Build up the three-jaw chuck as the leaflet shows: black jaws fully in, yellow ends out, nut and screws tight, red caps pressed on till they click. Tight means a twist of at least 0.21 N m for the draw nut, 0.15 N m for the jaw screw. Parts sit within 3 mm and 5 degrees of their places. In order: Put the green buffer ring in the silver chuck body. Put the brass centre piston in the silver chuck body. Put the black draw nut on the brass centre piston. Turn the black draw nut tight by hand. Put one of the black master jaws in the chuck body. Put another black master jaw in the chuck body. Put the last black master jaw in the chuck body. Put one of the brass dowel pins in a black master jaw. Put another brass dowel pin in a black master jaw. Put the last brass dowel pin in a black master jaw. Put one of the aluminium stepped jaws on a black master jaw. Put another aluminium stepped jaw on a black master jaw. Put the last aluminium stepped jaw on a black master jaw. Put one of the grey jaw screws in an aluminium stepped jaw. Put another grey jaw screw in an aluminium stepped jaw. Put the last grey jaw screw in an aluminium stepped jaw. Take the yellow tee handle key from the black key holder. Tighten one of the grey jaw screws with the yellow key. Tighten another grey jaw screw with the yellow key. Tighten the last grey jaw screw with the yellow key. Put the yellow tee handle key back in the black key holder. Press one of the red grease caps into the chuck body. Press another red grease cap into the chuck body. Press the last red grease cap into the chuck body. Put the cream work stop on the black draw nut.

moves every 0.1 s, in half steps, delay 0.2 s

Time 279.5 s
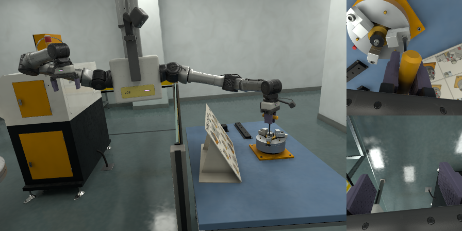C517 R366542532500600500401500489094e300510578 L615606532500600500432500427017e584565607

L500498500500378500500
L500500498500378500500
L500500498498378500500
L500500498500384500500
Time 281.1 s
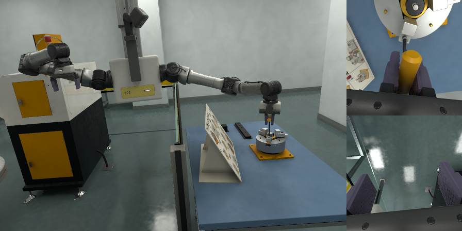C517 R366542532500600500401500489094e300510578 L615607532500600500591500458017e583570607

L500498500500584500500
L500500500500608500500
L502500500500618500500
L502500501500620500500
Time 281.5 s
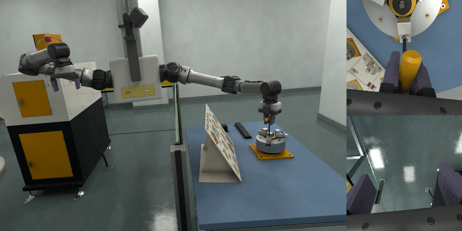C517 R366542532500600500401500489094e300510578 L615607532499600500563500422017e583568607

L502500501500622500500
L502500501500622498500
L502500500500620498500
L502500500500620500500
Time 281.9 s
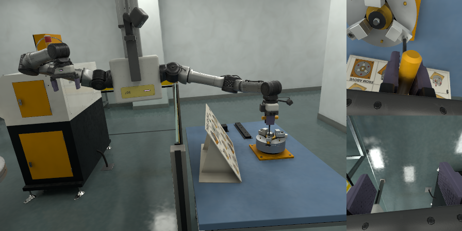C517 R366542532500600500401500489094e300510578 L615607532500600500469500405017e584567607

L502500500500622500500
L502500500500622500500
L502500500500622498500e504488501
L501500498500620498500
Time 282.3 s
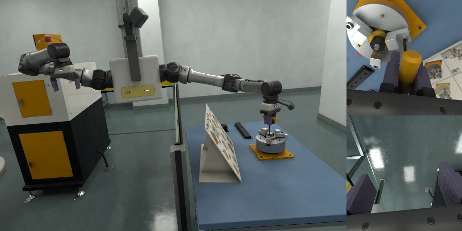C517 R366542532500600500401500489094e300510578 L615607532499600500411500454017e584566607

L501500498500620498500
L501500498500622500500
L501500498500622500500
L500500498500622500500
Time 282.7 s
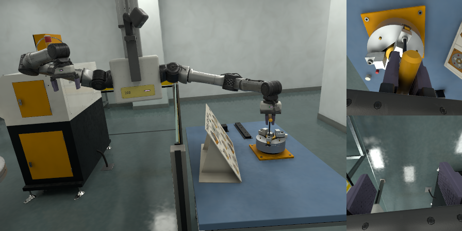C517 R366542532500600500401500488094e300510578 L615607532500600500408500540017e584564607

L500500500500622498500
L500500500498622499500
L500500500500620500500
L500500498500620500500
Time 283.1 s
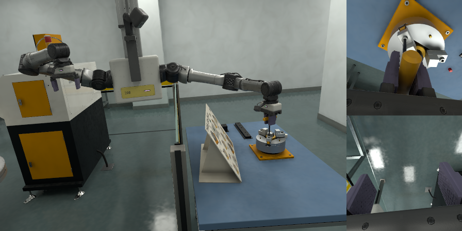C517 R366541532500600500401500489094e300510578 L615607532500600500485500599017e585563608

L500500498500622498500
L498500500500618498500e503490505
L498500500500596500500
L500498500500570500500
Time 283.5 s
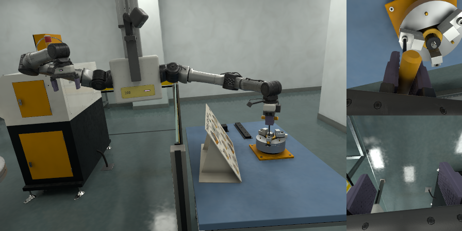C517 R366541532500600500401500489094e300510578 L615608532500600500566500575017e585562608

L500492500500538500500
L502488500500510500500
L502488500500478500500
L501496498500448500500
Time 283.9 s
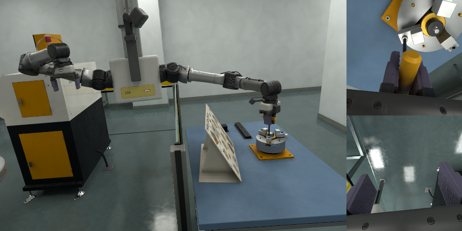C517 R366542532500600500401500489094e300510578 L615606532500600500587500550017e585561608

L500500500500416500500
L500500500500392500500
L500500500500382500500
L502500500500380500500
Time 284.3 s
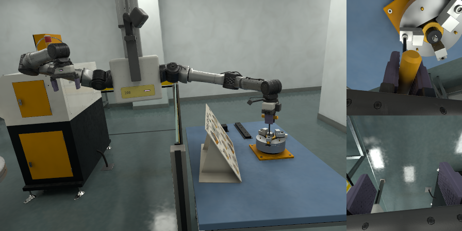C517 R366542532500600500401500489094e300510578 L615606532500600500556500583017e585562608

L502500500500380500500e500500498
L500500502500380500500
L500498502500380500500
L500500502500378500500
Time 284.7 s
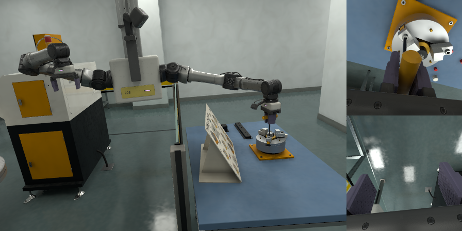C517 R366542532500600500401500489094e300510578 L615606532501600500461500592017e585563607

L500500500500378502500
L500500502500378500500
L500500502500378500500
L500500502500378500500
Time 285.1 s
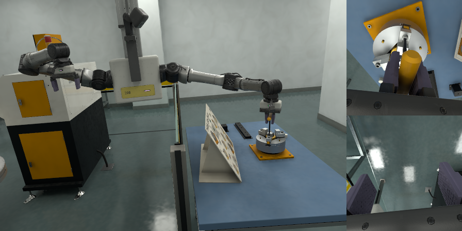C517 R366541532500600500401500489094e300510578 L615606532500600501404500528017e584564607

L498500500500380500500e500498502
L498500500500380500500
L500498500500378500500
L498500500500378500500
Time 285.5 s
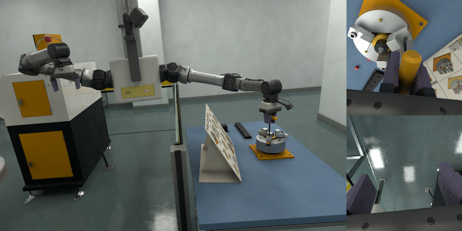C517 R366541532500600500401500489094e300510578 L615606532500600500418500443017e584564607

L498500500500378500500
L498500500500378500500
L500500498500380500500
L500500498500380500500
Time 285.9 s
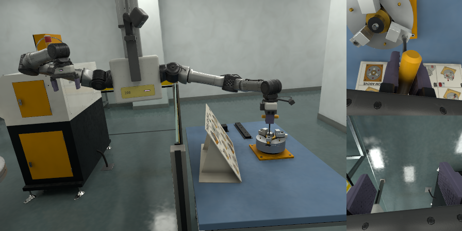C517 R366542532500600500401500489094e300510578 L615606532500600500494500400017e584566607

L500500498500378500500
L500500500500382500500e499504502
L500500500500404500500
L500498498500430500500
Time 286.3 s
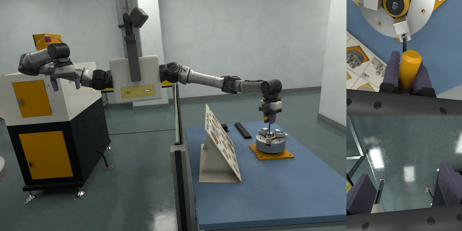C517 R366542532500600500401500489094e300510578 L615606532499600500565500424017e583568607

L500502498500462500500
L500506500500486498500
L500508500
L500506500500500500500
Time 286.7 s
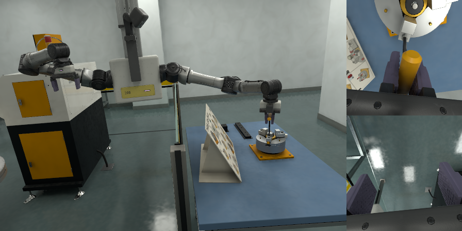C517 R366541532500600500401500489094e300510578 L615606532500600500591500459017e583569607

L500506500
hold
hold
hold
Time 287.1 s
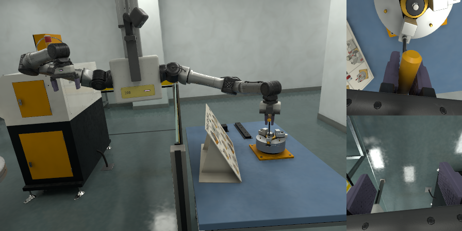C517 R366542532500600500401500489094e300510578 L615608532500600500591500459017e583569607

L500498500500524500500
L500498500500554500500
L500500500500584500500
L502500501500608500500
L502500501500618500500
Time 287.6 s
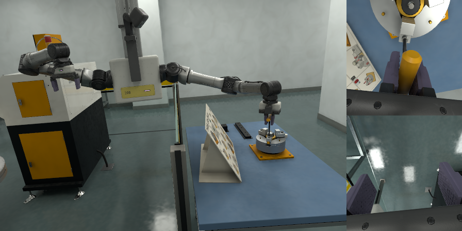C517 R366542532500600500401500489094e300510578 L615607532500600500582500443017e583569607

L502500501500622500500
L502500501500622500500
L502500501500622498500
L502500500500620498500e504486501
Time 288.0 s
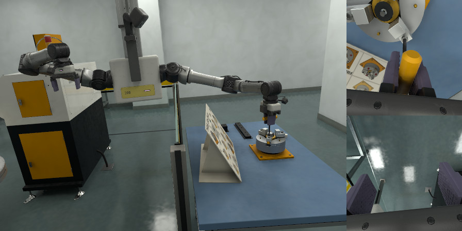C517 R366542532500600500401500489094e300510578 L615607532499600500502500400017e584567607

L502500500500622498500
L502500500500622500500
L502500500500622500500
L502500500500620498500
